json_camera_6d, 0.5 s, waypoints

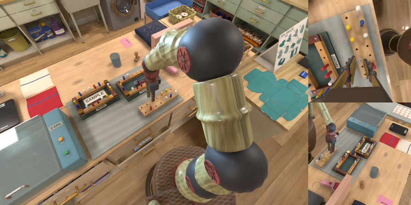R -14 -35 891, -1 51 86, 36 80 -47, 26. Camera 841, 0 -51 -86
{"arm": {"position": [-0.014, -0.035, 0.891], "rotation": [0.931, -0.311, 0.188, 0.364, 0.804, -0.470], "gripper": 0.026}}

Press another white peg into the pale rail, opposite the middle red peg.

{"arm": {"position": [-0.014, -0.025, 0.908], "rotation": [0.931, -0.312, 0.188, 0.364, 0.803, -0.472], "gripper": 0.000}}
